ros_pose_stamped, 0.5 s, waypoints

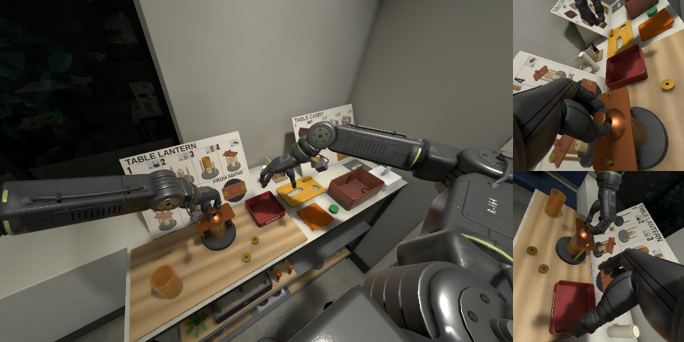R 436 -296 205, 0 1 -100, 54 84 1, 81, tips 13 -10 103, 18 87 105, 3 89 105, -11 90 102, -24 87 86. L 485 -85 148, 0 0 -100, -49 87 0, 10, tips 13 -27 104, 20 -49 106, 5 -50 105, -9 -36 47, -18 -35 43. Base. Camera 128 -44 591, 67 -37 -64, -49 -87 0
right_pose: {position: {x: 0.4362, y: -0.2959, z: 0.2051}, orientation: {x: -0.279, y: -0.960, z: -0.005, w: 0.001}}
right_gripper: {position: 0.0806}
right_thumb: {thumb_x: 0.0131, thumb_y: -0.0104, thumb_z: 0.1032}
right_index: {index_x: 0.0179, index_y: 0.0874, index_z: 0.1048}
right_middle: {middle_x: 0.0033, middle_y: 0.0894, middle_z: 0.1053}
right_ring: {ring_x: -0.0107, ring_y: 0.0903, ring_z: 0.1024}
right_little: {little_x: -0.0236, little_y: 0.0873, little_z: 0.0861}
left_pose: {position: {x: 0.4853, y: -0.0850, z: 0.1480}, orientation: {x: -0.254, y: 0.967, z: -0.001, w: 0.002}}
left_gripper: {position: 0.0098}
left_thumb: {thumb_x: 0.0133, thumb_y: -0.0272, thumb_z: 0.1043}
left_index: {index_x: 0.0199, index_y: -0.0493, index_z: 0.1058}
left_middle: {middle_x: 0.0050, middle_y: -0.0500, middle_z: 0.1050}
left_ring: {ring_x: -0.0089, ring_y: -0.0356, ring_z: 0.0471}
left_little: {little_x: -0.0183, little_y: -0.0351, little_z: 0.0431}
base: {forward: 0.0000, left: 0.0000, turn_left: 0.000}

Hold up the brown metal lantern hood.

right_pose: {position: {x: 0.4426, y: -0.2695, z: 0.2061}, orientation: {x: -0.310, y: -0.951, z: -0.004, w: 0.002}}
right_gripper: {position: 0.0732}
right_thumb: {thumb_x: 0.0131, thumb_y: -0.0011, thumb_z: 0.1058}
right_index: {index_x: 0.0179, index_y: 0.0854, index_z: 0.1048}
right_middle: {middle_x: 0.0033, middle_y: 0.0868, middle_z: 0.1057}
right_ring: {ring_x: -0.0107, ring_y: 0.0857, ring_z: 0.1024}
right_little: {little_x: -0.0236, little_y: 0.0848, little_z: 0.0876}
left_pose: {position: {x: 0.4851, y: -0.0840, z: 0.1668}, orientation: {x: -0.254, y: 0.967, z: 0.000, w: 0.002}}
left_gripper: {position: 0.0000}
left_thumb: {thumb_x: 0.0154, thumb_y: -0.0392, thumb_z: 0.1002}
left_index: {index_x: 0.0182, index_y: -0.0412, index_z: 0.1035}
left_middle: {middle_x: 0.0049, middle_y: -0.0445, middle_z: 0.1030}
left_ring: {ring_x: -0.0091, ring_y: -0.0358, ring_z: 0.0469}
left_little: {little_x: -0.0180, little_y: -0.0351, little_z: 0.0430}
base: {forward: -0.0001, left: -0.0001, turn_left: 0.000}
